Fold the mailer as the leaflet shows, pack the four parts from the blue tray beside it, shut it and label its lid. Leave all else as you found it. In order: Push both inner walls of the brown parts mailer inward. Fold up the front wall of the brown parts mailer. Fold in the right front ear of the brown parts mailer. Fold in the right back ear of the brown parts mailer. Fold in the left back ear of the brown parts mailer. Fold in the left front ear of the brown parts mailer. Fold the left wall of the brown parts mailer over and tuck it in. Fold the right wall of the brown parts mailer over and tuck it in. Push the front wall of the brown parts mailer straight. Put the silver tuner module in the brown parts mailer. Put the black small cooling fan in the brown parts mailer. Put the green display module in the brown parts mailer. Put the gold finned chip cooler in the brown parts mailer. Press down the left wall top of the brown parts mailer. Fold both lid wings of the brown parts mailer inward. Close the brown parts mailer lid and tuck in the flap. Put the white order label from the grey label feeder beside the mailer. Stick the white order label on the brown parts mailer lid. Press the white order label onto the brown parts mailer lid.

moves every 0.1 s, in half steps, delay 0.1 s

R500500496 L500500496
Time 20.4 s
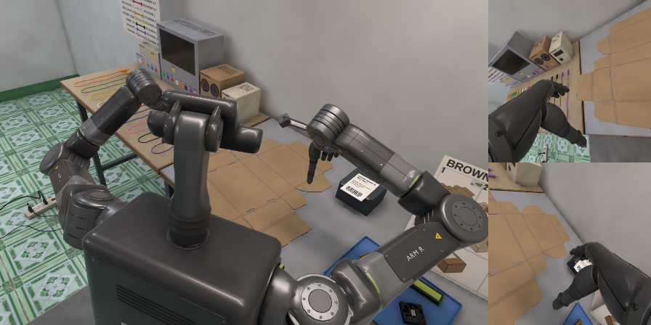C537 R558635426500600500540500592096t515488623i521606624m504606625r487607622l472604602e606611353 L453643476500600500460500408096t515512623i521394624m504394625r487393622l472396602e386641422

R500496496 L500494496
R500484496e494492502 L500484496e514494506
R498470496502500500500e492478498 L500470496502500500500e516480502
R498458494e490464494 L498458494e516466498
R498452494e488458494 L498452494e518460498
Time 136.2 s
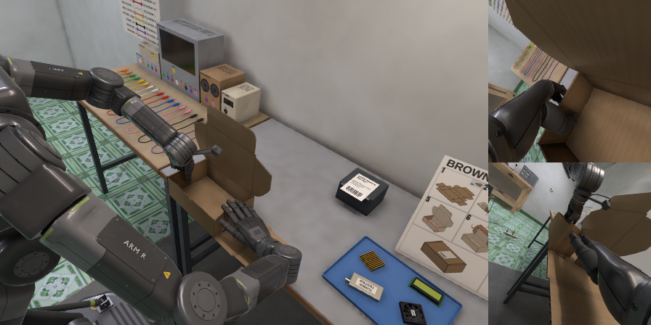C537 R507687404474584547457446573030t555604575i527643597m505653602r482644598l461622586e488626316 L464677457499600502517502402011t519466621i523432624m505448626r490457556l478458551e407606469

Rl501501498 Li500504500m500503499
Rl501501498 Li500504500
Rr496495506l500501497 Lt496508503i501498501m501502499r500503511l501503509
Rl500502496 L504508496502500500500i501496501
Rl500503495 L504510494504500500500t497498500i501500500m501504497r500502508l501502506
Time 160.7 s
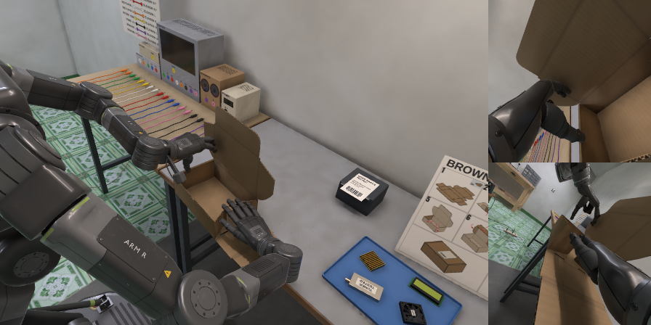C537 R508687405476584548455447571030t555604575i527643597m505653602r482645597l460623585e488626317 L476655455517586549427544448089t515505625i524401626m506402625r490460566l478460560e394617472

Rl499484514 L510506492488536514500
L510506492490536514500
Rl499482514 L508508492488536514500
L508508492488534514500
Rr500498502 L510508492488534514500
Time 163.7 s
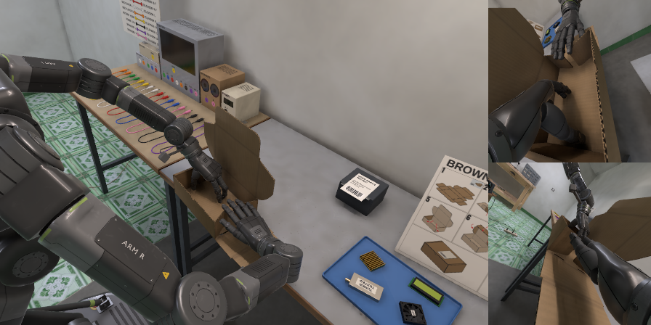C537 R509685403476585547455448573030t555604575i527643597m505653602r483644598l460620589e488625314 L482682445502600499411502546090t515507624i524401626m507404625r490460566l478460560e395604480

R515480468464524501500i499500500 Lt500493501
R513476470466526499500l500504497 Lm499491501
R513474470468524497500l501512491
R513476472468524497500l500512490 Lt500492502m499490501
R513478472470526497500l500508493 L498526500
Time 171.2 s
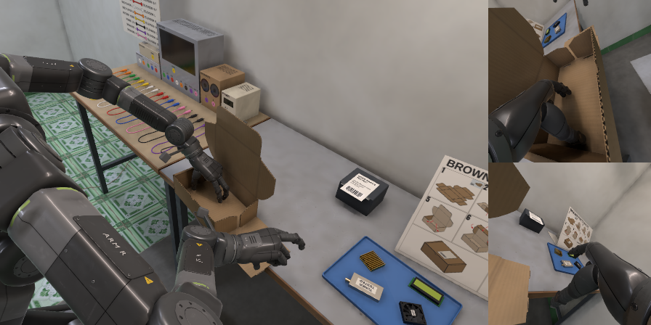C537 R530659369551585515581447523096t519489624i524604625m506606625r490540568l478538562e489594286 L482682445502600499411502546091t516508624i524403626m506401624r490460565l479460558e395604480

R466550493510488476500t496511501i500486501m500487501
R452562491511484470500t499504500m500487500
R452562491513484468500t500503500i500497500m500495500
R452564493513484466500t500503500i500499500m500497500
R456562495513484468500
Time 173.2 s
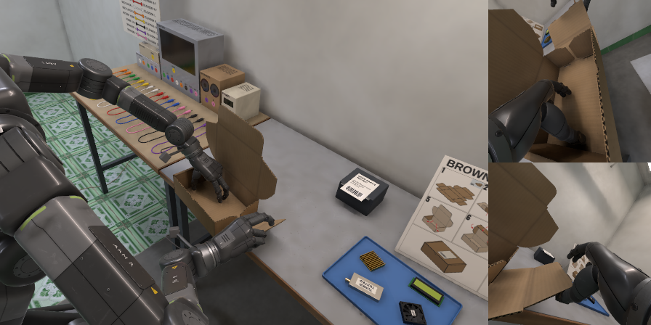C537 R519657386567560543551420533074t515501625i524591626m506591625r490540566l478539559e487607291 L482682445502600499411502546091t516508624i524403626m506401624r490460565l479460558e395604480

R477454550488492518500t501503500
R477462556486492520500e519498526
R477470560485494524500
R479480560481494528500
R479490558479498530500
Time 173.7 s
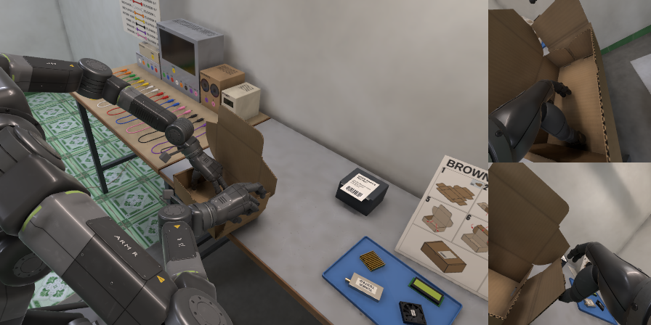C537 R511647399552576539561435545072t515504625i524591626m506591625r490540566l478539559e491603294 L482682445502600499411502546091t516508624i524403626m506401624r490460565l479460558e395604480

R481498554479504530500
R483504550481510530500
R489510542483516530500t501500500
R493516536485522528500e516538596
R495520528486528522500t501499500
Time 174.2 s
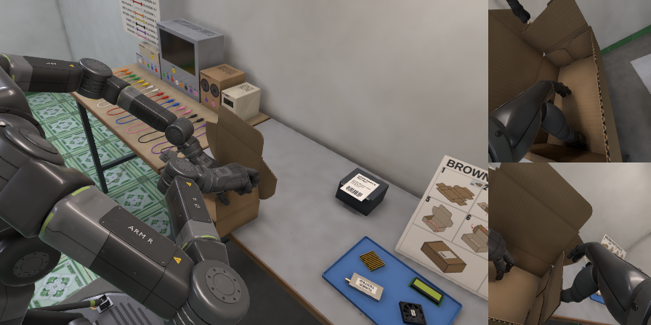C537 R506648411532592521578462549072t515504625i524591626m506591625r490540566l478539559e496610309 L482682445502600499411502546091t516508624i524403626m506401624r490460565l479460558e395604480

R496522524488532518500
R498524518492536516500
R500526514496538514500
R502528510498540512500t505500500
R504528506498540510500t506500500
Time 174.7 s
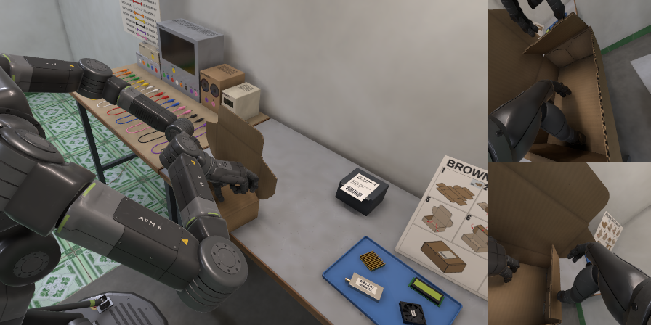C537 R504653416521598506594478526073t512503624i524591626m506591625r490540566l478539559e496619328 L482682445502600499411502546091t516508624i524403626m506401624r490460565l479460558e395604480

R504530502498540510500e483526558
R504532500500540508500t506499500
R506534498500540508500
R506532496500538506500
R504522496500524504500
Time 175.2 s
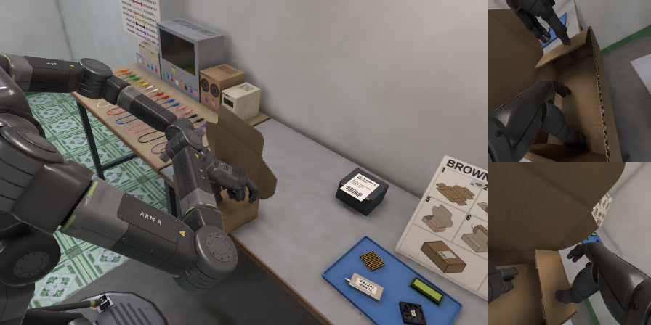C537 R504660416512599499599487490073t517502624i524591626m506591625r490540566l478539559e491627341 L482682445502600499411502546091t516508624i524403626m506401624r490460565l479460558e395604480

R504512498
Rt501500500
hold
Rt500503500m500499500
R502512496500506502500t498507500i500496500m500495500e498502516
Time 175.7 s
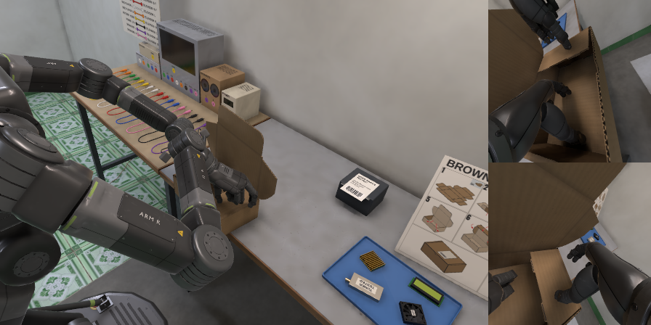C537 R504661416512599499598488486074t517502624i524591626m506591625r490540566l478539559e490628342 L482682445502600499411502546091t516508624i524403626m506401624r490460565l479460558e395604480

R498524494500514506500e502496518
R498534496500518506500t498507500i500496500m500495500e508488524
R502534500500518502500t499506500i500496500m500495500e513480530
R506530500500516498500t500506500i500496500m500495500e507488528
R506526498500510498500i500501500m500495500e498500520
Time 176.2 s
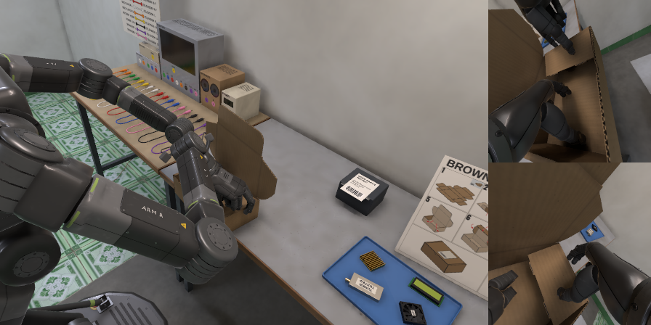C537 R503667415509600498596490473060t514509624i524585625m506583625r490540566l478539559e492625345 L482682445502600499411502546091t516508624i524403626m506401624r490460565l479460558e395604480

R506524498500508500500i500502500m500495500
R506524496500506500500t501505501m500495500
R506524496500506500500t501505501m500495500
R506524496500506500500t501505500m500495500
R506518498500504498500t501499500m500495500
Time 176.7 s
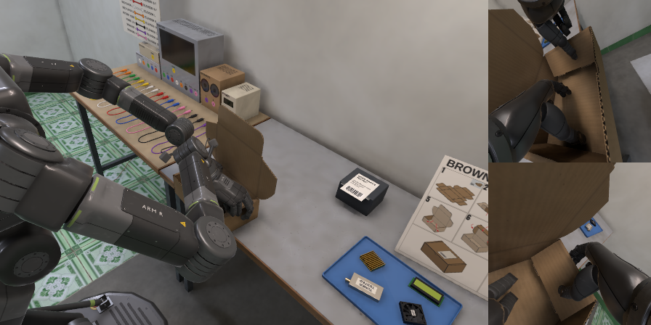C537 R504672415509600497594491468053t514513625i524587625m506576625r490540566l478539559e491626345 L482682445502600499411502546091t516508624i524403626m506401624r490460565l479460558e395604480

R506512496498502496500m500495500
R506508494498500494500m500495500
R504506494496500492500m500495500
R504504494m500495500
R506504494500500498500m500495500
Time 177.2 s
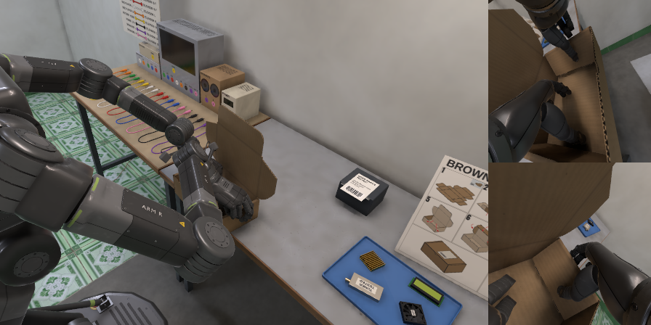C537 R505673414513599495593486466051t516511624i524587625m506568625r490540566l478539559e490627346 L482682445502600499411502546091t516508624i524403626m506401624r490460565l479460558e395604480

R508504492506500506500m500495500
R508504492510500512500m500495500
R508504492514498514500t499501500m500495500
R508504490514498516500m500495500
R508504490514500516500m500495500
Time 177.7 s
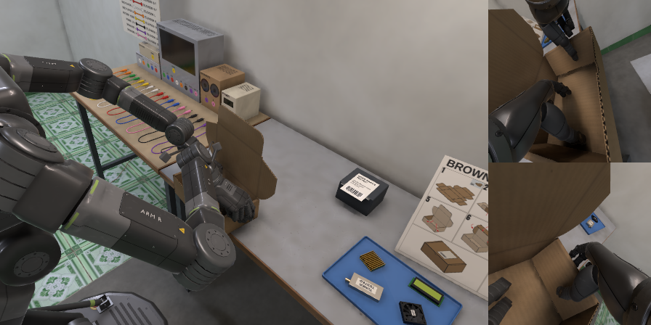C537 R505673413506600503594496466049t517509625i524587625m506560625r490540566l478539559e491627341 L482682445502600499411502546091t516508624i524403626m506401624r490460565l479460558e395604480

R508502492514500514500t498502500m500495500
R506502494512500512500t497502500m500495500
R506502494510498510500m500494500e504494488
R506502496t498510499i500496500m500497498
R504502496t498511499r500500499l501500499
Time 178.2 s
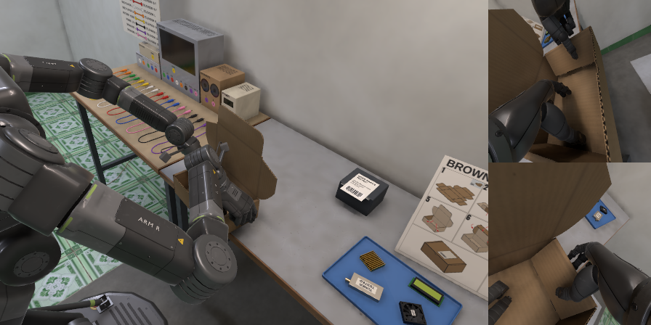C537 R506673412495599513594509466048t518508625i524587625m506554626r490540566l478539559e492626334 L482682445502600499411502546091t516508624i524403626m506401624r490460565l479460558e395604480

Rt498513499i500496500m500498498r500500498l501500498
Ri500497500m500495499r500500497
Rt498511499i500496500m499494498
Rt499511499i500496500m499492498l500500499
Rt499513499i500495500m499492497r500501499l500500499
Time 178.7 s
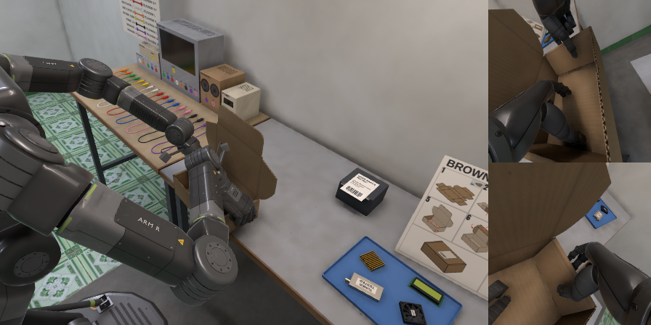C537 R506674412495599514594509467038t517514624i524580626m506552625r490540563l479539557e492626333 L482682445502600499411502546091t516508624i524403626m506401624r490460565l479460558e395604480

Rt500514498i500495499m500491496r500501498l500500498
Rt500515498i500495499m499490496r500501498l500501498
Rt500515498i499495499m499488495r500500497l500501498
Rt500514498i499495500m498486494r500500497l500501498
Rt500515497i500495499l500501498
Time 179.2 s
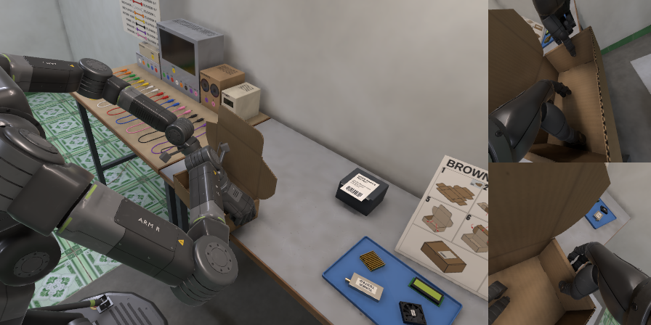C537 R506674411495599513594509467026t517521624i523573624m506550626r490541560l478540555e492625333 L482682445502600499411502546091t516508624i524403626m506401624r490460565l479460558e395604480

Rt499516497m497486493r500501498
R502502506502500502500t497518496i500497499m496485491
Rt497519496
Rt498520495i499498500m496484490
Rt500520495r499500500
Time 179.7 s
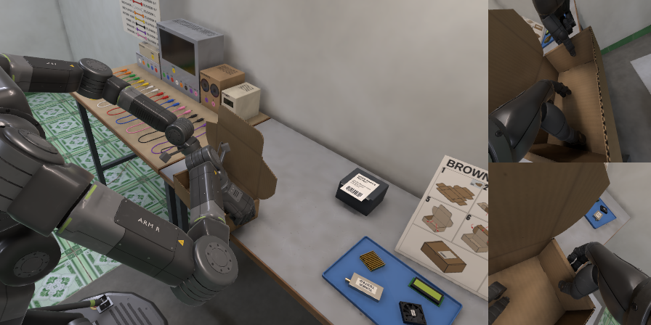C537 R506673411495599513594510466022t518521624i523567624m507550627r490542558l478541553e492625333 L482682445502600499411502546091t516508624i524403626m506401624r490460565l479460558e395604480

Rt500521495i500498500m498483490r499500501
Rt500522494i500498500m497482489l501499501
R502502500504500502500t500523494i500498500
R504502498506500506500t500524493m497481488
R506502498510500508500t501528492i500495499m497480487
R506502496510500508500
R506502496510500508500t500530491i500495499m497479487r500500499l500500499
